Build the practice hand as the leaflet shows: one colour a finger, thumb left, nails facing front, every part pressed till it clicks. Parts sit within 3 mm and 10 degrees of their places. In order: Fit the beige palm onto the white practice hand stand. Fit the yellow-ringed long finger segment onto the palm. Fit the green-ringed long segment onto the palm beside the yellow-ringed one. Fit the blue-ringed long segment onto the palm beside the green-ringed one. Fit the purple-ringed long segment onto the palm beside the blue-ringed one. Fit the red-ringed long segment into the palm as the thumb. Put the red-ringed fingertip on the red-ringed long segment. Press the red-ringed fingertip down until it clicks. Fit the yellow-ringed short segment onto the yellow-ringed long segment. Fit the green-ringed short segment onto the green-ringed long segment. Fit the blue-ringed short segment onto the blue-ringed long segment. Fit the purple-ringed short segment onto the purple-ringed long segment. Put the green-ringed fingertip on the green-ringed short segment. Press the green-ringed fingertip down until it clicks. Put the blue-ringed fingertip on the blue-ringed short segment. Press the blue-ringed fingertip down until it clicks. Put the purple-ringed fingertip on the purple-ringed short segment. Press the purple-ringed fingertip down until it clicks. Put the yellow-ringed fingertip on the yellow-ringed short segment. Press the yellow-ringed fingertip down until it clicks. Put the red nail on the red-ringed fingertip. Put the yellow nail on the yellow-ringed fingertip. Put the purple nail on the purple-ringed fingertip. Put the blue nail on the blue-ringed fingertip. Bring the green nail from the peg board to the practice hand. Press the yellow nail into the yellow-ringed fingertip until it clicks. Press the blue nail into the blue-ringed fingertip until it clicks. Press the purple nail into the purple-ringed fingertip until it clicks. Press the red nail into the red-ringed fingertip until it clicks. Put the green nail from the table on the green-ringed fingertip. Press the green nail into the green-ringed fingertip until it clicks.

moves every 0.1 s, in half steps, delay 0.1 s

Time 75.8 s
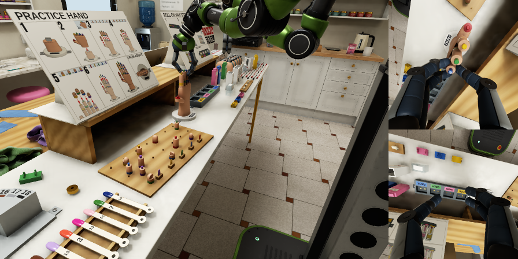C527 R537542534500600500490500401045t500469646i512531647m488531647e597526470 L490561492507600499400507502005t500510644i512486646m488491645e541503414

hold
Lt500487494m500507497
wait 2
L502506496
L502500496t500491496i500514495m500505498
L502496496t500497499i500505499m500502500
L502494496t500501500i500499500m500499500
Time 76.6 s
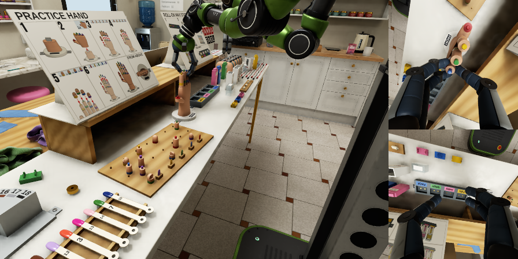C527 R537542534500600500490500401045t500469646i512531647m488531647e597526470 L490562492507600499400507502004t500510644i512485645m488492645e541503414

Lt500502500i500498500m500498500
L502492496t500503500i500497500m500497500
L502478496t500504500i500497500m500496500
L501462494t500508501i500493500m500489501
L499448488t500508501m500488501
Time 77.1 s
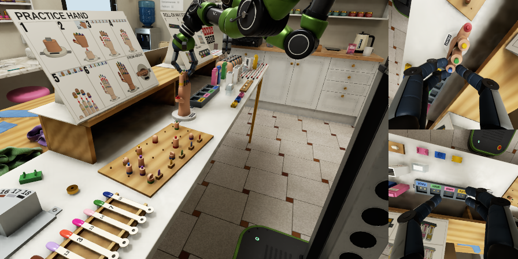C527 R537542534500600500490500401045t500469646i512531647m488531647e597526470 L490560492507600499400507502014t500515644i512481646m488487646e542504414

L494446477i500498501m500491501
L486464447498498501500i500502500m500497500
L477488415498496501500t500502500
L471506387498494501500m500501500
L467516378500492500500i500499500m500500501
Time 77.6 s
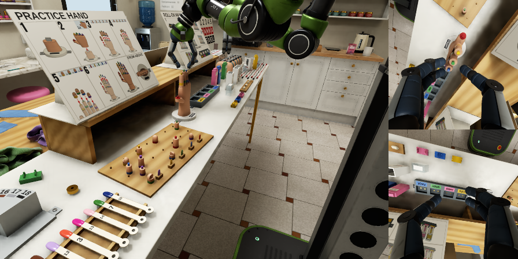C527 R537542534500600500490500401045t500469646i512531647m488531647e597526470 L488552482506600499400506500027t500522645i512478646m488478646e542510405

L466522373498492501500t500496499i500502499m500503499
L466530376498490501500t500501500i500499500m500501500
L468538380499488503500t500496499i500504499m500504499
L468544382499486503500t500492497i500507498m500507498
L469546381499486503500t500489497i500509498m500509498
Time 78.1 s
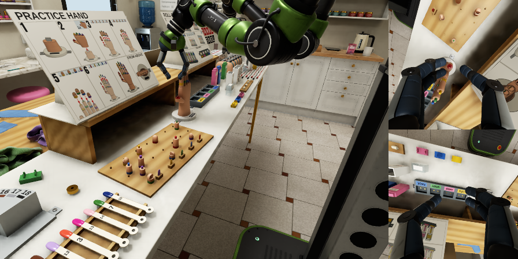C527 R537542534500600500490500401045t500469646i512531647m488531647e597526470 L480558456505600499400505493022t500520644i512480646m488481646e545520387

L468546382498486504500t500504502i500497502m500497501
L469546381498486504500
L469548384499486503500
L470548383499486503500
L469548384499488503500
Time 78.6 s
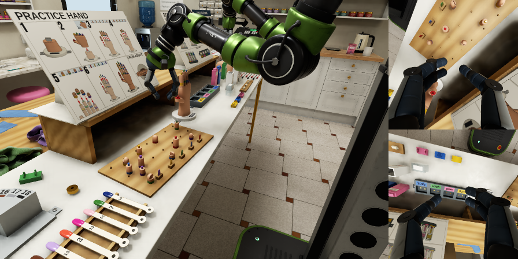C527 R537542534500600500490500401045t500469646i512531647m488531647e597526470 L473568433504600499401504483024t500521645i512480647m488480646e550524376

L469548384499488503500
L468548382499486503500
L470548383498486504500
L470548386499486506500
L473548398501488504500
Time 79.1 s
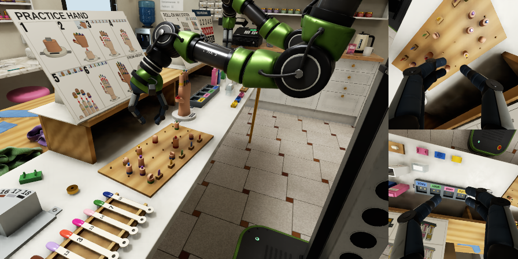C527 R537542534500600500490500401045t500469646i512531647m488531647e597526470 L466579407503600500404502473025t500522646i512479647m488480647e555526366

L479548413499490503500
L487544444
L494538473498496501500
L499524491
hold
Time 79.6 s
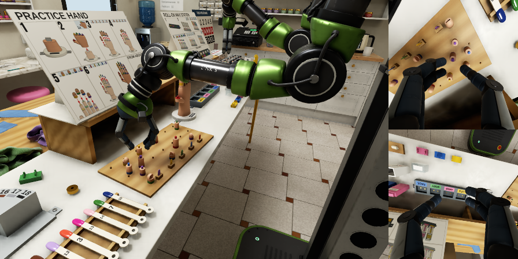C527 R537542533500600500490500401045t500469646i512531647m488531647e597526470 L461589391501600500406501467025t500522646i512479647m488480647e557527362

hold
hold
hold
L502500499
hold
hold
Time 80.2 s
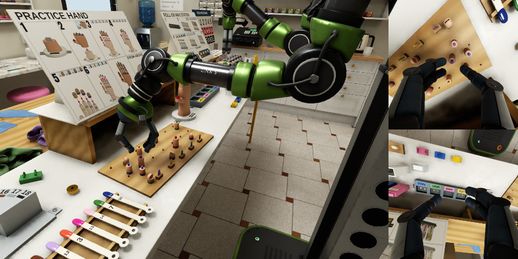C527 R537542533500600500490500401045t500469646i512531647m488531647e597526470 L461591390501600499406500467025t500522646i512479647m488480647e556527362

hold
hold
hold
L503498501
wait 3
L503512501501500502500
L503526501
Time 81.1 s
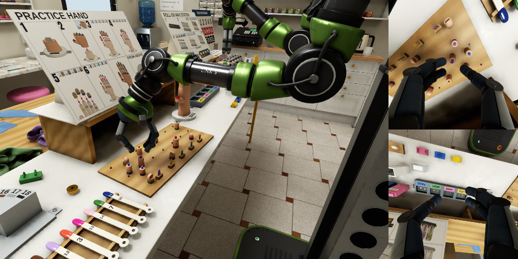C527 R537542533500600500490500401045t500469646i512531647m488531647e597526470 L461591391501600499406500467025t500522646i512479647m488480647e556527362

L504538499
L504542499
L502538499
L502530499
L502518499
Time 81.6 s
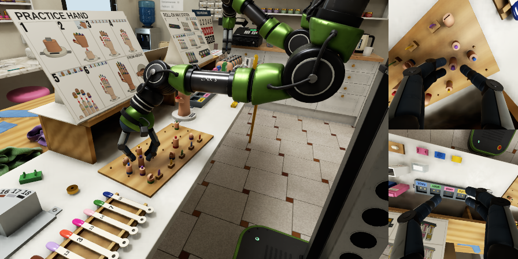C527 R537542533500600500490500401045t500469646i512531647m488531647e597526470 L462599391500600500406500467025t500522646i512479647m488480647e556527362

L502508499501500502500
hold
L502498499t500496500i500505500m500504500
Lt500495500i500506500m500505500
Lt500495500i500506500m500505500
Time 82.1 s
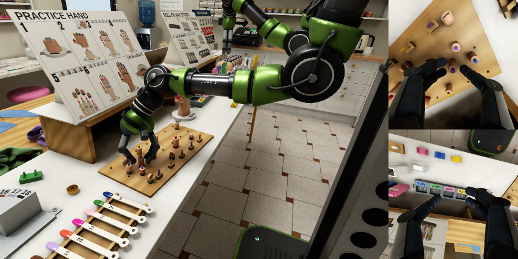C527 R537542533500600500490500401045t500469646i512531647m488531647e597526470 L462601391500600500406500467019t500519646i512482647m488482647e556527363

Lt500495500i500506500m500505500
Lt500495500i500506500m500505500
Lt500495500i500506499m500505500
Lt500500499i500501499m500505500
Lt500500499i500501499m500505500
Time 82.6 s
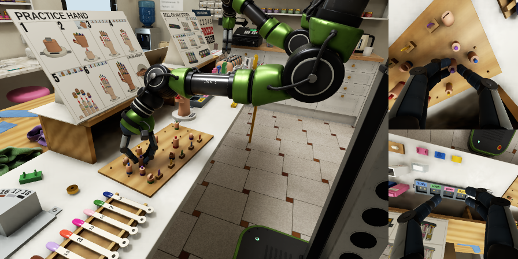C527 R537542534500600500490500401045t500469646i512531647m488531647e597526470 L462601391500600500406500467009t500514646i512487647m488489647e556527363

Lm500505500
Lm500505500
Lt500493498i500506498m500504498
Lt500487495i500511496m500508496
hold
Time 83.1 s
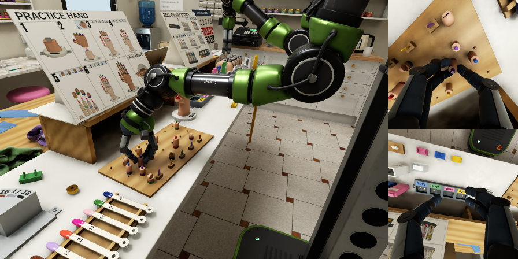C527 R537542533500600500490500401045t500469646i512531647m488531647e597526470 L462601391500600500406500467005t500513645i512488647m488494646e556527363

Lt500488495i500512495
Li500514495
Li500514494
hold
Lt500488495i500515494
L502496499m500505498
L502486499
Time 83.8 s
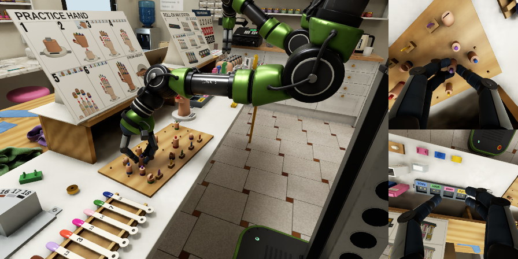C527 R537542533500600500490500401045t500469646i512531647m488531647e597526470 L462601391500600500406500467003t500512644i512487647m488496645e556527363

L502470499t500487494i500516493
L502446499
L503426505m500506497
L510414529499504498500t500486494i500517493
L519412557501508497500t500485493i500518492m500507497
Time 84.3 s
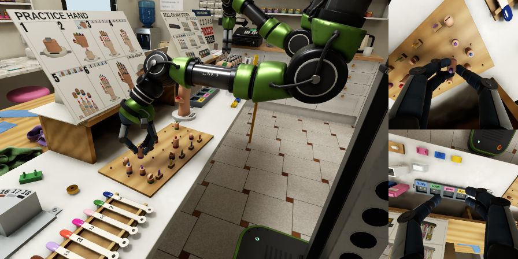C527 R537542533500600500490500401045t500469646i512531647m488531647e597526470 L462591392499600500406499467003t500511644i512487647m488496645e557527362

L526420586501510497500
L531432602499510496500
L535440611498512497500
L535440614499512496500
L535442614499512496500
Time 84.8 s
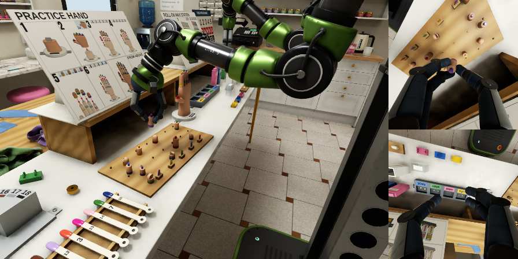C527 R537542534500600500490500401045t500469646i512531647m488531647e597526470 L468574414501600499403501475002t500511644i512487647m488497645e554526368

L534440612499512496500
L535442611501512497500
L535442611501512497500
L535442611502512496500i500519491m500505497
L534440612501512494500
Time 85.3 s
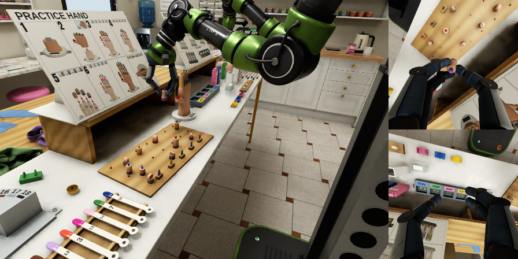C527 R537542534500600500490500401045t500469646i512531647m488531647e597526470 L475562437503600498401503483002t500511644i512487647m488497645e549524377

L534440612499512496500
L534442612499512496500
L535450614501510497500
L537458617501510497500
L538470619501508497500
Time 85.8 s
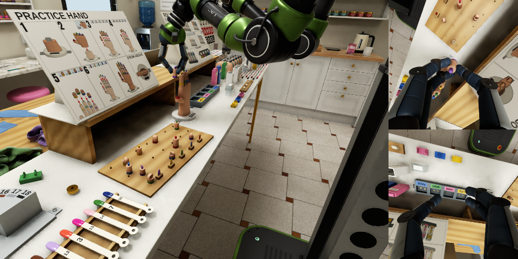C527 R537542534500600500490500401045t500469646i512531647m488531647e597526470 L483549465506600497400506492002t500511644i512487647m488497645e543515397

L539482620501508497500
L539494620i500520491m500504499
L537500617502506499500
L531504602
L526510579502504499500
